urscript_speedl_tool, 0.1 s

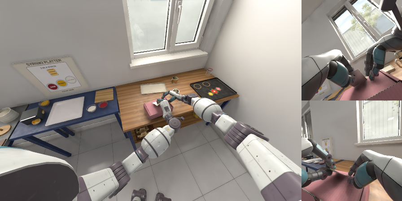R 122 711 636, -74 67 -6, -46 -45 77, 4, tips 24 47 153, 30 70 155, 6 71 154. L 81 672 566, -32 60 74, 25 80 -54, 0, tips 22 -49 153, 30 -65 154, 6 -66 154. Base. Head 11 48. Camera 803, 0 75 67, 100 0 0

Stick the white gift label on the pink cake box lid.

speedl(in_tool([0.000, 0.000, 0.000, 0.00, 0.00, 0.00]), a=5) # right
rq_move(238) # right
set_thumb([0.000, 0.000, 0.000]) # right
set_index([0.000, 0.000, 0.000]) # right
set_middle([0.000, 0.000, 0.000]) # right
speedl(in_tool([0.001, -0.052, -0.013, 0.16, 0.01, 0.00]), a=5) # left
rq_move(255) # left
set_thumb([0.000, 0.000, 0.000]) # left
set_index([0.000, 0.000, 0.000]) # left
set_middle([0.000, 0.000, 0.000]) # left
set_base([0.000, 0.000, 0.00])
set_head([0.00, 0.00])
